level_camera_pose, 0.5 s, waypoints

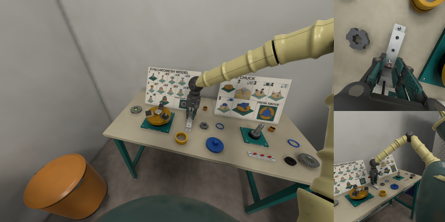R 164 512 573, 0 100 0, -97 0 25, 26. Base. Camera 567, 0 64 77, 100 0 0
R541628393500600500403500525026 B500500500

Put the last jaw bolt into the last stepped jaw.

R541629393500600500403500525000
